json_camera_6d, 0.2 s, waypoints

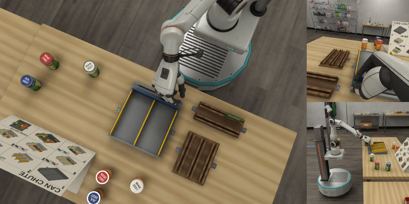R 113 -18 1155, 39 45 81, -54 82 -19, 1, tips 22 50 177, 23 84 178, 9 61 98, -14 57 90, -30 56 78. Base. Camera 1220, 1 -16 -99
{"arm": {"position": [0.113, -0.018, 1.155], "rotation": [0.748, 0.359, -0.558, -0.538, 0.820, -0.195], "gripper": 0.001, "thumb": [0.022, 0.050, 0.177], "index": [0.023, 0.084, 0.178], "middle": [0.009, 0.061, 0.098], "ring": [-0.014, 0.057, 0.090], "little": [-0.030, 0.056, 0.078]}, "base": [0.000, 0.000, 0.000]}

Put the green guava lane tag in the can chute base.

{"arm": {"position": [0.167, -0.003, 1.153], "rotation": [0.748, 0.369, -0.552, -0.539, 0.823, -0.180], "gripper": 0.002, "thumb": [0.022, 0.050, 0.177], "index": [0.023, 0.083, 0.178], "middle": [0.009, 0.061, 0.101], "ring": [-0.014, 0.058, 0.092], "little": [-0.030, 0.054, 0.081]}, "base": [0.000, 0.000, 0.000]}
